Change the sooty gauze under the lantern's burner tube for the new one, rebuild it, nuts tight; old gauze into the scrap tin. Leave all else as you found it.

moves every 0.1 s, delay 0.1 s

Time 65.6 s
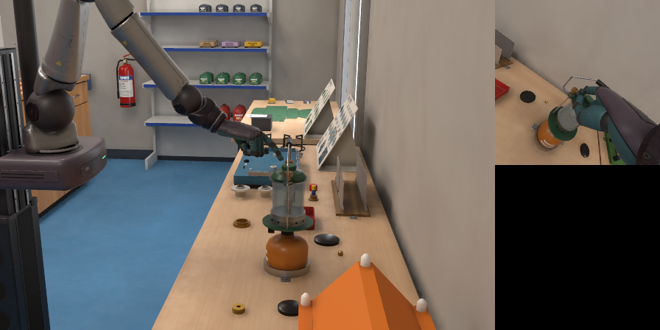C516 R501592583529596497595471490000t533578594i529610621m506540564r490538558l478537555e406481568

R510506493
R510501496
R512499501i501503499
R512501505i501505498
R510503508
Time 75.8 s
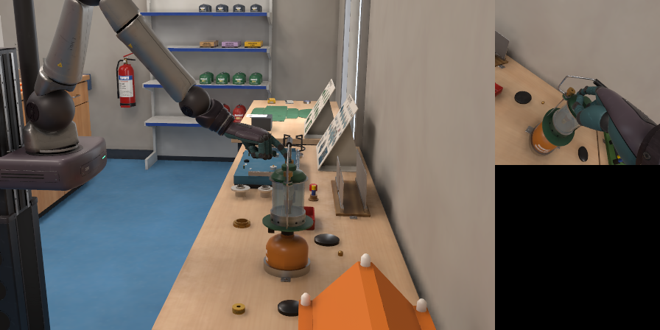C516 R506592579529596497595471490000t533578594i529610621m506540564r490538558l478537555e410483566

R506507512
R503505512
R501503512i503497501
R500500514
R498496515i503495502
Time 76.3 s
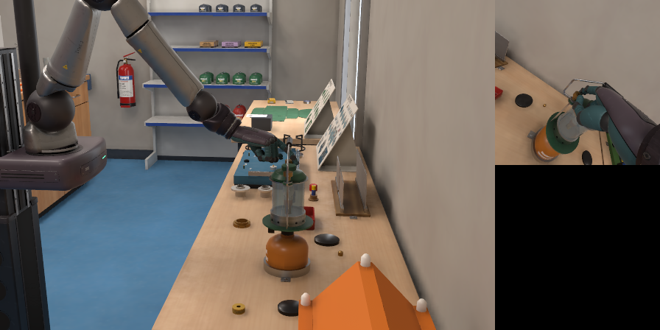C516 R510595583530595497595470489000t533578594i527614619m506540564r490538558l478537555e415485568

R496492514i502494502
R494489510i501494502
R490487501i499498501
R487488491i499501500
R490495476
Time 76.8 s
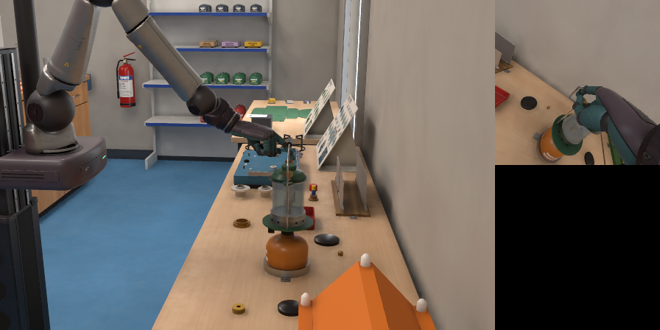C516 R508592588529596497595471490000t533578594i530608622m506540564r490538558l478537555e413483573

R496503469
R503510478
R507512495
R506511509i499500500
R506508512
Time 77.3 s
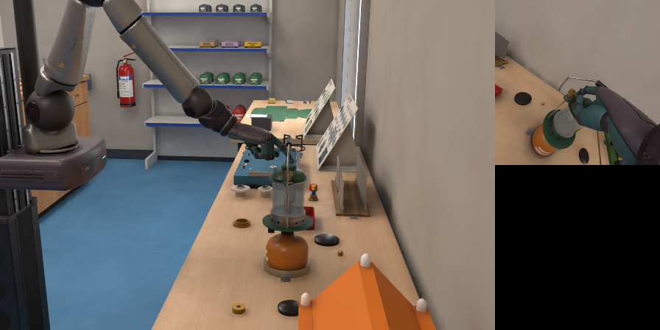C516 R507593580529596497595471490000t533578594i529610621m506540564r490538558l478537555e412484567

R504506512
R503504509i502496502
R503500506i503496502
R503495503i503494502
R499495506i502493503
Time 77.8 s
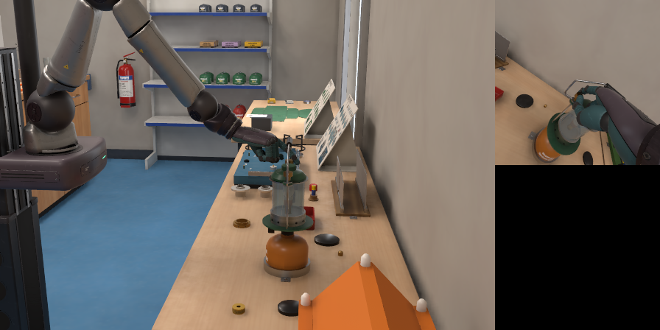C516 R510595584530595497595470489000t533578594i528615620m506540564r490538558l478537555e415486569

R495496511i501493503e497497505
R492494513i500495502
R492491511
R490488502i499500500
R487489492i499503499
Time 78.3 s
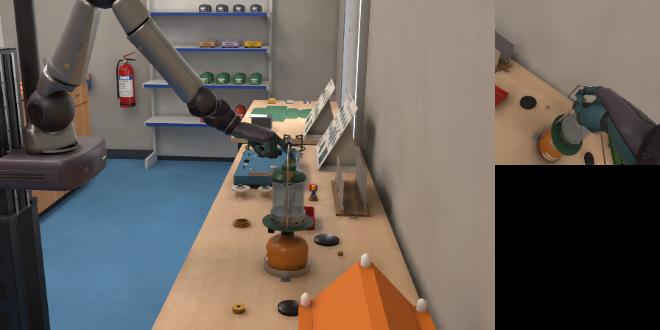C516 R509593588529596497595471490000t533578594i530606623m506540564r490538558l478537555e414484572

R491495477
R496503469i499502499
R503510478
R506512495
R506512508
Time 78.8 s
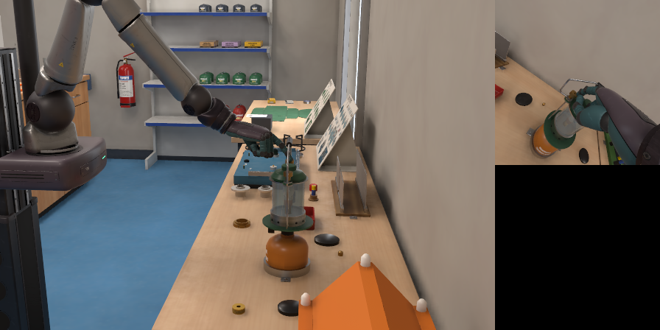C516 R507592580529596497595470490000t533578594i529610621m506540564r490538558l478537555e410483568

R506509512
R504506511i502499501
R503504509i503496502
R504499506
R504495504i502494502
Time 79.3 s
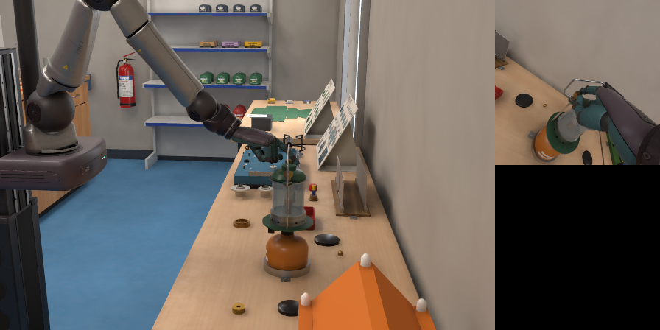C516 R510595583530595497595470489000t533578594i528615619m506540564r490538558l478537555e415486568

R499495506i502494502
R494496510i501494502
R492494513i500495502
R492491512
R490488503i498499500
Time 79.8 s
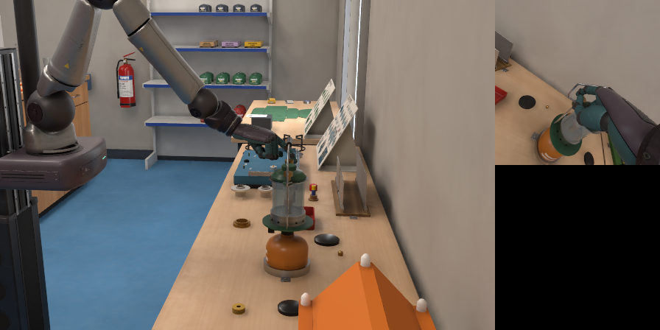C516 R510594587529596497595471490000t533578594i531608622m506540564r490538558l478537555e414484571

R487488494i499503499
R489491491
R493495494i500503499
hold
R499499499
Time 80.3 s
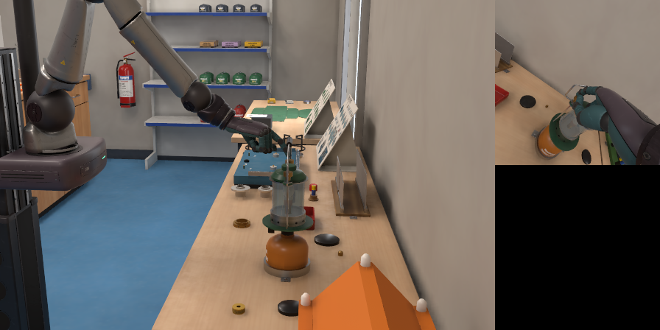C516 R506590586529596497595471490000t533578594i529609622m506540564r490538558l478537555e409481573

hold
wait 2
R488502493
R478503488
R471502490
R471499498
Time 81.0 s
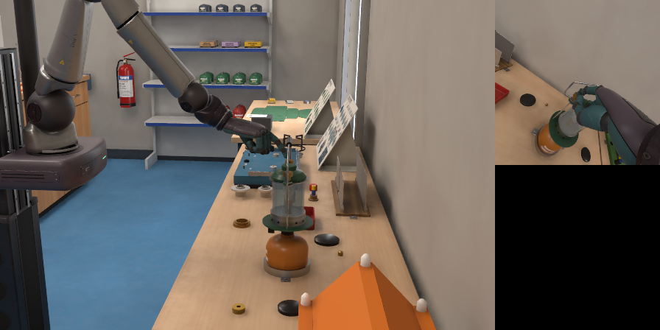C516 R503591584529596497595471490000t533578594i529610621m506540564r490538558l478537555e407481571

R473497505
R475497507
R482497505
hold
hold
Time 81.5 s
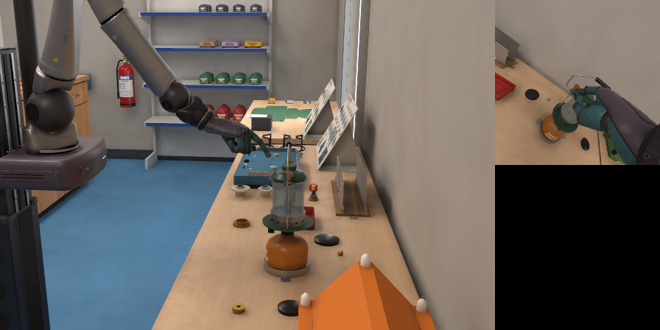C516 R492590585529596497595470490000t533578594i529610621m506540564r490538558l478537555e400478572

hold
hold
Rt500498502i499500500
Rt498485515i495499501m500500501r500500501
Rt493456530i491497502m500501505r500500502
Rt487430528i490496502m501501506r500501505l500501502
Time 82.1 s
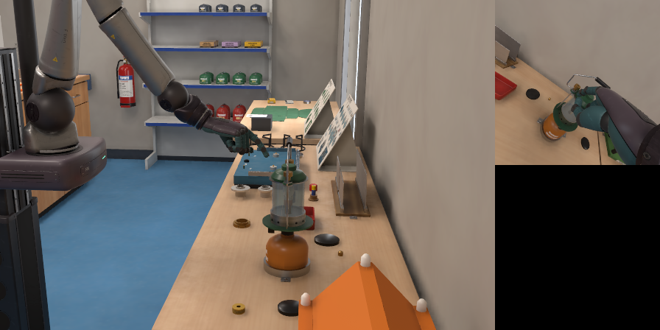C516 R492590585529596497595471490000t532569604i526610622m506540565r490538559l478537555e400477572

Rt486430513i492496502m501502507l501501503
Rt488452499i495498501
Rt494477495m500502504r500501502
Rl500500501
Rt499497499
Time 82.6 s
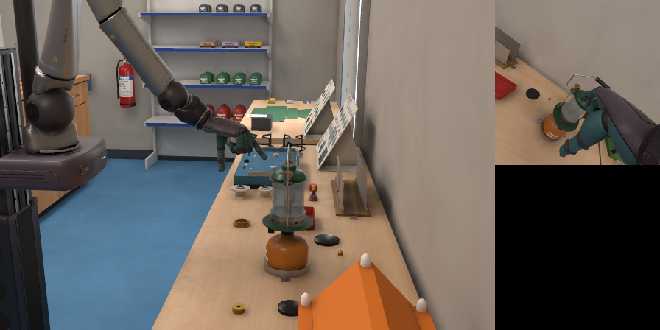C516 R492590585529596497595471490069t516490623i515605624m507543574r490539564l479538558e400477572

R500499499502503499500t500515501i500489501r500501502l500501502e502501496
R502498499505508497500t500517501i500488501
R504497499509514495500t500515501i500487501
R506497500512519494500t500513500i500488500
R507496501513521493500t500514500i500488500
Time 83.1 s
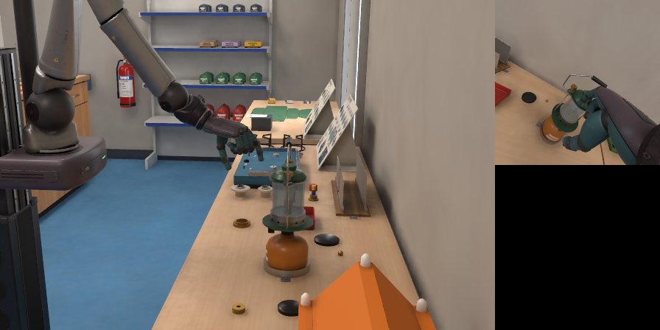C516 R493589585532595500592468478046t516506624i515590626m506543575r490540566l478539560e401478571

R508495501514523492500t500513500i500489500
R508495500514523492500t500510500i500488500
R507496500514523492500t499500500i500495500
R507496500514523493500t500509498i501489498m500500498r500500499l501500499
R507496500514523493500t500502500i500495500m499500500r500500499l501500500
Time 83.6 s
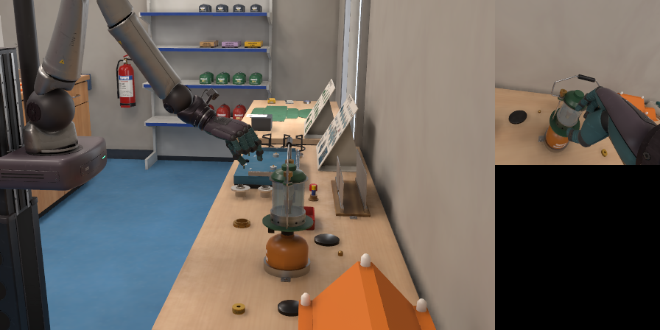C516 R497587586544589507575467443024t515520624i515574625m506543574r490540566l478539560e406480572

R508496501515523493500t500503500r499500500
R508496501515523492500t501510498i501490498m500500499r500500499l500500499e515508499
R508496501514523492500t502526492i503474491m501500497r500500497l500500497e515509499
R507496501514523492500t500498501i499502501m500500501r500500501l500500501e515509500
R508496501514523492500t499489503r500500502l500500501
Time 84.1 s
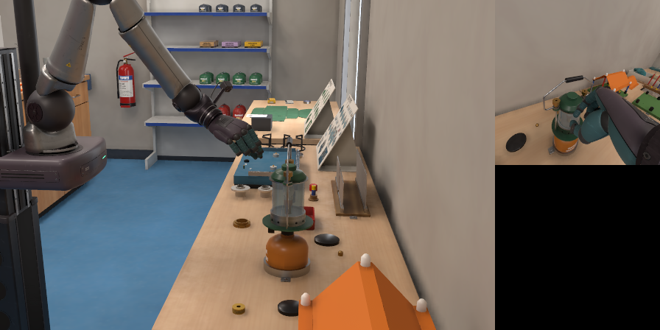C516 R501586586557582508547476415000t516540620i517552621m506543572r490540564l479539558e412482573

R508496501514523493500i498515504
R508496501514523493500
R509496501515523493500
R512498501513520493500
R517503500510516494500
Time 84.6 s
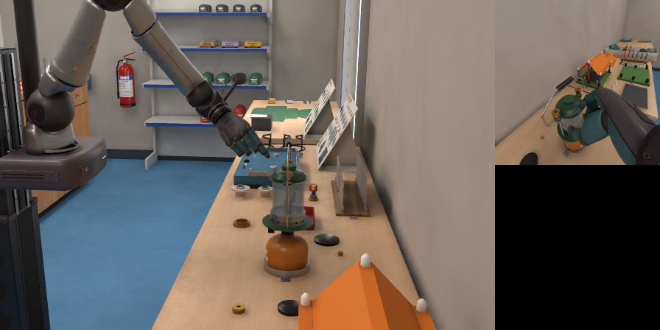C516 R506584587567574504513493401017t515524624i515569626m506543575r490540566l478539559e418486574

R521507498506510496500
R523510498
R522509497
R519508497
R516507497500500500500
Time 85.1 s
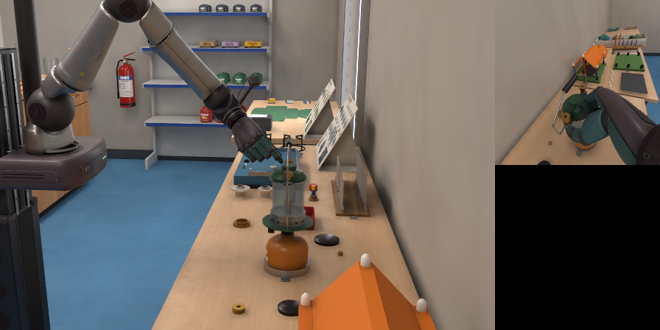C516 R515587586571571501501500400017t515524624i515569626m506543575r490540566l478539559e426492574

R514506497
R511504498
hold
R502501499
hold
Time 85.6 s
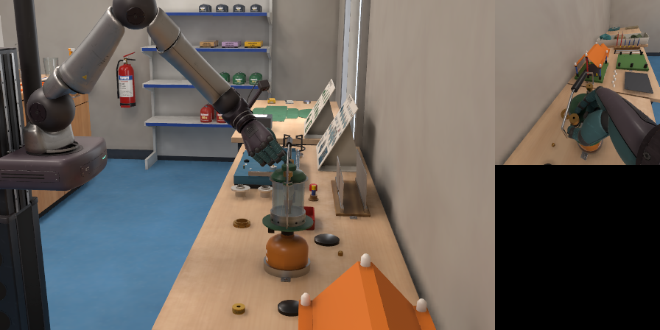C516 R521589586571571501501500400017t515524624i515568625m506543575r490540566l478539559e430496574

Ri500502500
hold
Rt500506500i500496500
hold
Rt500505500
Rt500505500i500495500
Rt500499500
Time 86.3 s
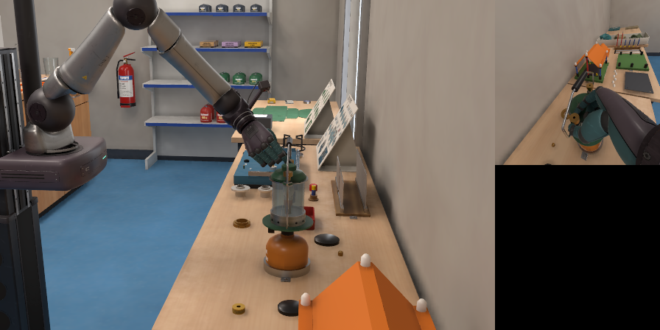C516 R521590586570571501501500400010t515529625i516565625m506543575r490540566l478539559e431496574

Rt500502499i500498499
Rt500507498i500495498m500500498r500500499l501500499
Rt501513497i501492497m500500497r500500497l501500497
R499499500500499500500t501513497i501490497m500500497
R499498499500495500500m500500497r500500497l501500497
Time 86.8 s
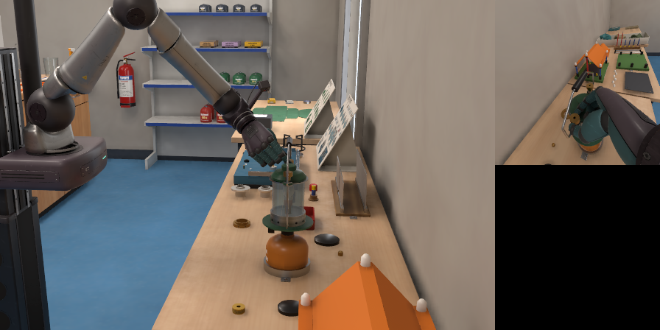C516 R521590586571571501501500400008t515531624i515563625m506543573r490540565l479539558e430496574

R499497497500489500500i502489497m500500497r500500497
R499497496501485500500t502511497m500500497r500500497l500500498
R499497497501484500500m500500497r500500497l500500498
R499497497500484500500e487494484
R500497497500484499500m500500497r500501497l500501498
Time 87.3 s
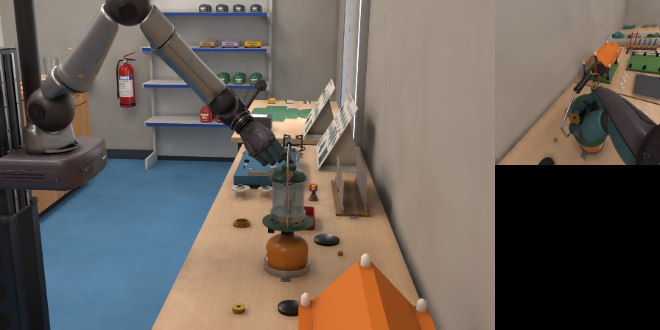C516 R521589585569571511516500401007t515531624i516562625m506544568r490540560l479539554e427493571

R499499498500488500500
Rm500500497l500501498
R498500500500498500500m500500497r500501499
R499499499
R499499499m500501499r499501499l500501499
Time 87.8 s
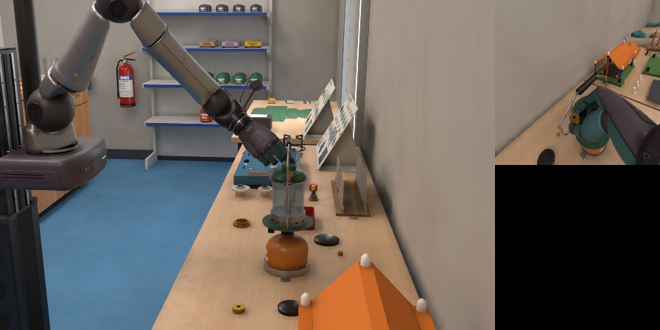C516 R521589585567571522531500405007t515531624i516563625m506544564r490541557l478540552e423492567

hold
hold
R498494499r500502499
R495490500
R483489501
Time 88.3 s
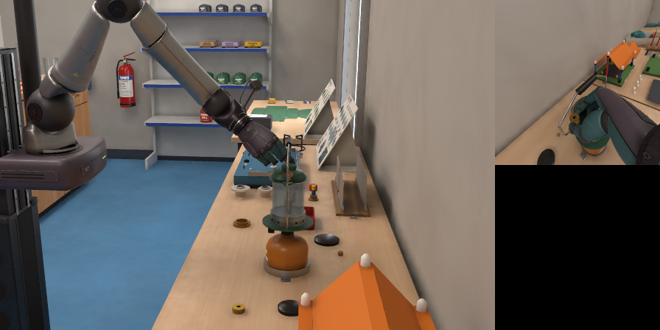C516 R521588585567571522530500405007t515531624i516563625m506545563r490542556l478541551e423492567

R470492504
R462500508
R463508514500501500500
R480522524500504500500
R499536533500506500500
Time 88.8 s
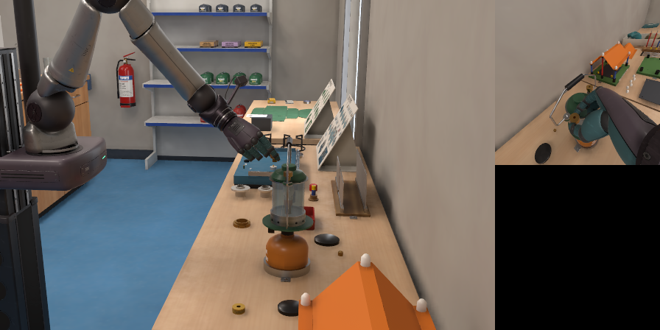C516 R510587588567571521530500405007t515531624i516563625m506545563r490543556l478541551e417487569

R515549541500507500500
R523558544500508500500
R526564540500509500500
R526569530500510500500e556572530
R526573514500511500500
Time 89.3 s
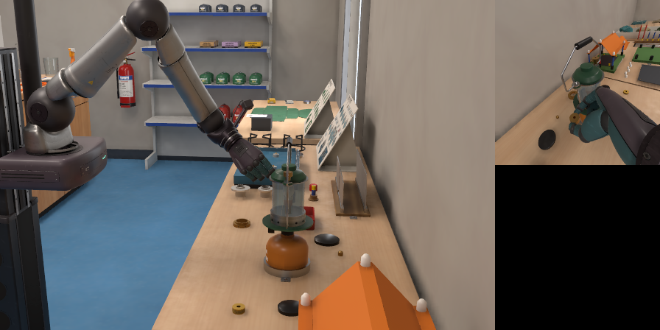C516 R515607604569571514520500402007t515531624i516563625m506545563r490543556l478541551e440505578

R526575500500511500500
R523572492500509500500
R518566489500508499500
R511556491
R505546495
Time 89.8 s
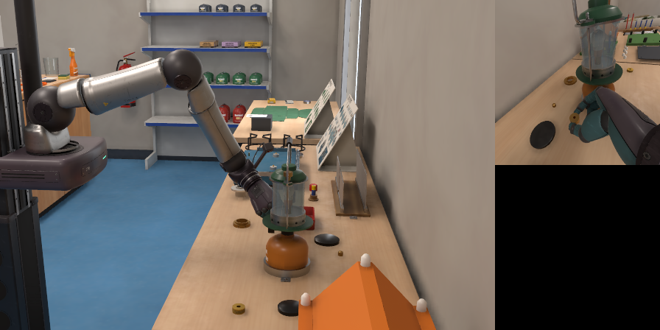C516 R526638605570571504505500400007t515531624i516563625m506545563r490543556l478541551e455535587

R501532497
R499521499
R499510499
hold
hold
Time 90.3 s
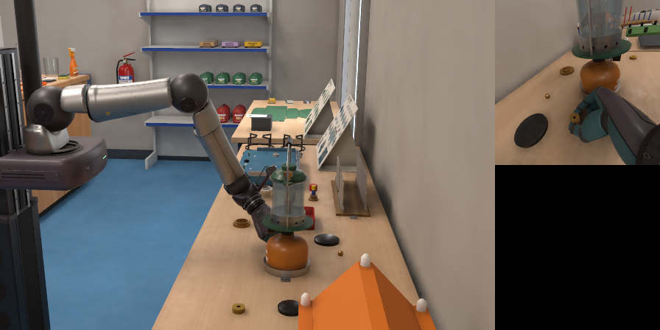C516 R528652604571571502503500400007t515531624i516563625m506545563r490543556l478541551e458547589

hold
hold
Rt502508498i501492498
R499499499500499500500t501503499i500497499
Rt500499500i500501500
R499499499500500500500t500497500i500503500
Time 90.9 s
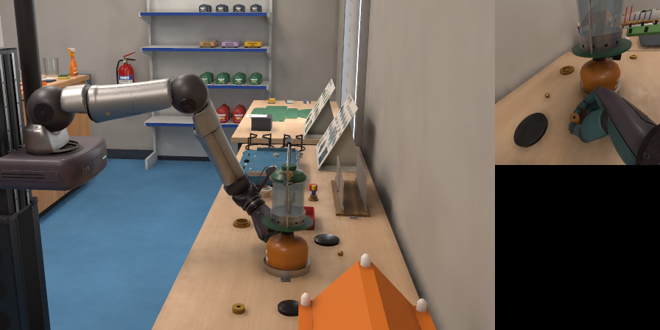C516 R528653604571571503504500400009t515531624i516563625m506545563r490543556l478541551e458547589

Rt500495500i500505500
R497497500500501500500t500494500i500505500m500500502r500498504l500499504
R491492499t500496500m500498507r500499503l500499503
R484484499m500499509r500498506l501498505
R474473498500502500500i499500500r500499504l500500503
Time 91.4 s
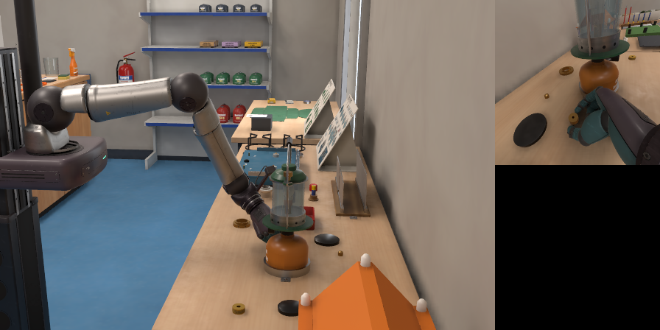C516 R526651604571571502503500400017t515524624i516570625m506543568r490542559l478540554e458546589

R465463497500503500500m500500502r500500504l500500503
R456451495500507500500m500500502r500500502l500500503
R449441494500510500500m500500502r500500502l501500502e484449487
R445434491500513500500r500500502
R446430487500515500500r500500502l501500501
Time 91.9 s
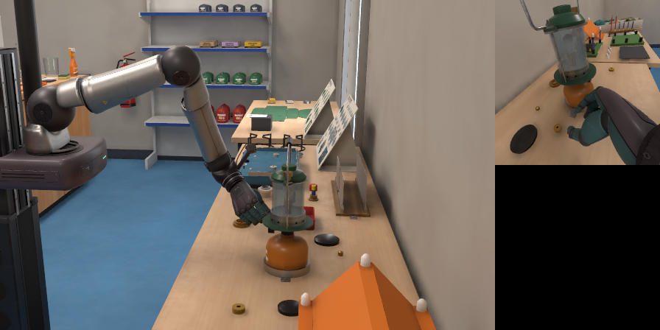C516 R510633603571571496495500400018t515524624i515570626m506543573r490541564l478540558e454530586

R455428476500517500500r500499501
R467428464500518500500r500499501l500499501
R486432450500517500500
R502438440500516500500
R516444433500516500500e463469469
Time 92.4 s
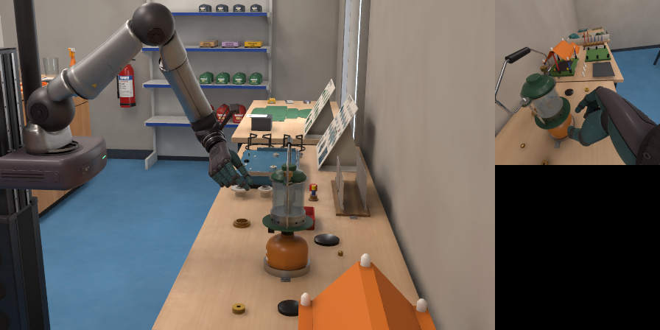C516 R495603589568570480472500404018t515524624i515570626m506543574r490540566l478539560e440505577

R523451433500515500500
R526461440500512500500
R527471452500509500500
R530488468500506500500
R533502481
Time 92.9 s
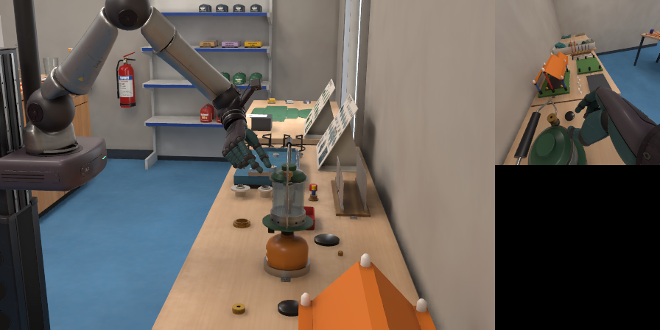C516 R505586563563571468454500411018t515524624i515570626m506543574r490540566l478539560e428496567

R529510491
R523509496
R516506498
R513505498
R508503499
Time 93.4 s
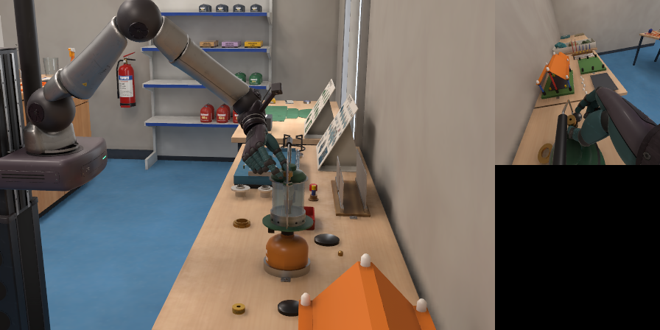C516 R516589559562571467453500412018t515524624i515570626m506543574r490540566l478539560e434502566

hold
hold
hold
Rt499505500i500494500
hold
Ri500494500
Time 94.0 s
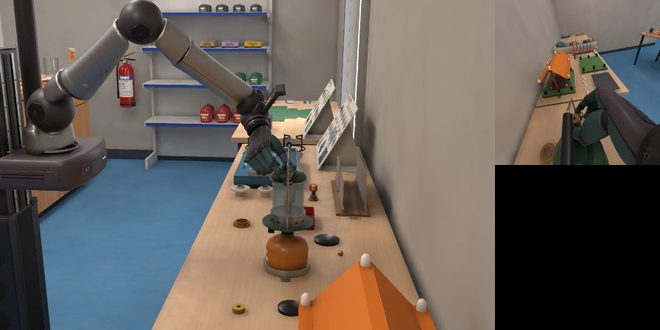C516 R518589559562571467453500412013t516527624i515567626m506543574r490540566l478539560e435504566

Rt500504500i501494500
Rt500504500i501494500
Rt500501499i500497499
Rt501505498i501494497m500500499r500500499l501500499
Rt501510497i502490496m500500497r500500497l501500497
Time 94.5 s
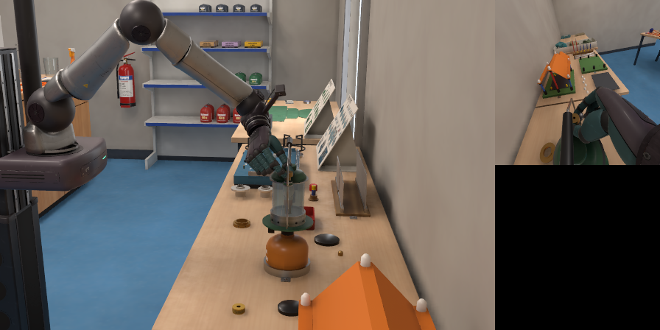C516 R518589559562571467453500412008t515529624i515562626m506543574r490540566l478539560e435504567

R499499499500497500500t501512497i502489497
R499498499500492500500m500500497r500500497l501500497
R499498499500487500500m500500497r500500497l501500497
R498497498500484500500t501510497m500500497r500500497
R498498498500483500500m500500497r500500497l500500498
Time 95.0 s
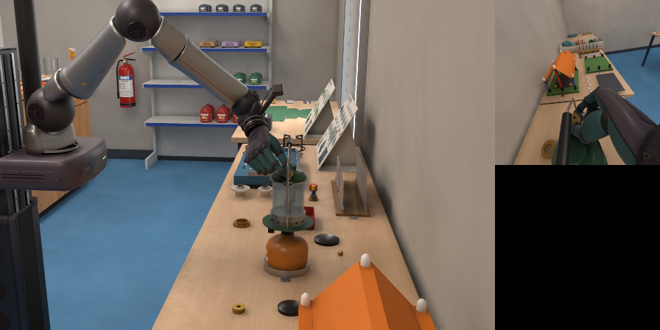C516 R518589559565571473462500408007t515531624i516562626m506544569r490540561l479539555e433502565

R498497498500483499500
R498498498500487500500m500500497r500501497l500501498
R498499499500492500500
Rm500500497
Rm500501498r499501499l500501499
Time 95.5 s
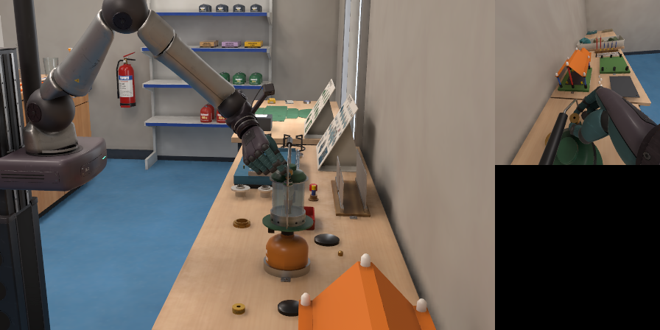C516 R518589559569571486480500402007t515531624i516561626m507544565r490541558l479540552e427498562

hold
hold
R499498499t502510497m500501499r500501499l500501499
hold
hold
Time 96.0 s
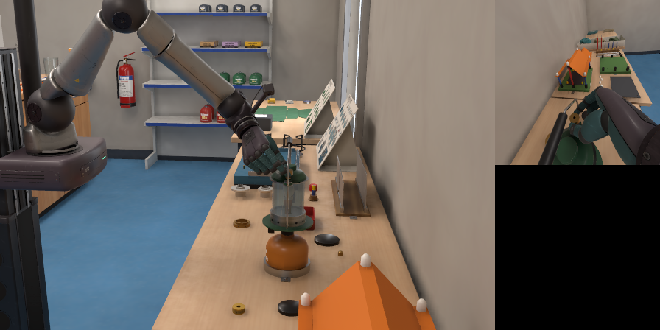C516 R518589559569571486480500402008t516531624i516561626m507545563r490542556l478542551e427498562

R499498500
hold
hold
hold
R497495500
R492491500
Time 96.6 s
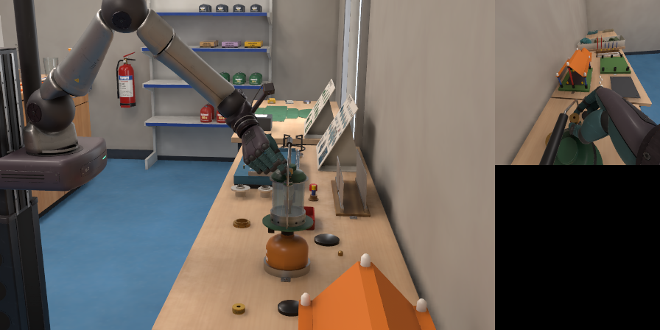C516 R518588559569571486480500402008t516531624i516561626m507545562r490542556l478542551e427497562

R477490502e485487498
R463494502
R457504496500499500500
R461516486500498500500
R473534471500496500500
